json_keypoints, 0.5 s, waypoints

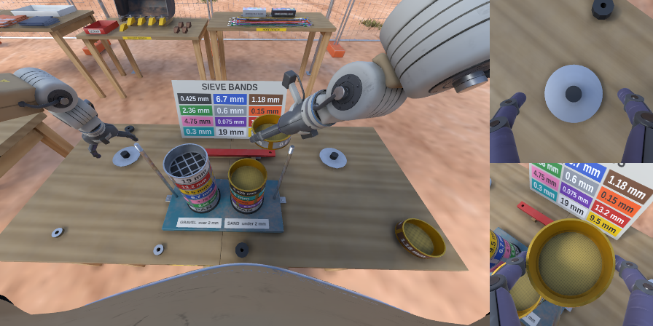R 423 -66 253, 55 33 -77, 53 -85 1, 101, tips 0 -60 147, 0 58 147. L 519 510 70, 31 26 -91, 65 -76 0, 121, tips 0 69 146, 0 -68 147. Base. Camera 98 3 546, 59 1 -80, 2 -100 0
{"right": {"points": [357.3, -105.6, 345.6, 390.9, -14.6, 252.6, 455.0, -117.0, 254.1], "thumb": [0.0, -59.6, 146.6], "index": [0.0, 57.8, 147.2]}, "left": {"points": [481.8, 478.2, 179.8, 564.5, 455.9, 70.2, 473.6, 563.1, 70.0], "thumb": [0.0, 69.0, 146.4], "index": [0.0, -68.2, 147.0]}, "base": [0.0, 0.0, 0.000]}

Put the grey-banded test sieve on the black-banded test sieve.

{"right": {"points": [285.5, -51.0, 325.7, 312.3, 38.2, 233.4, 379.3, -43.7, 234.4], "thumb": [0.0, -40.7, 147.6], "index": [0.0, 26.9, 146.2]}, "left": {"points": [481.9, 477.7, 180.0, 564.7, 455.5, 70.6, 473.9, 562.6, 70.2], "thumb": [0.0, 69.6, 146.5], "index": [0.0, -68.4, 147.0]}, "base": [0.2, -0.1, 0.000]}
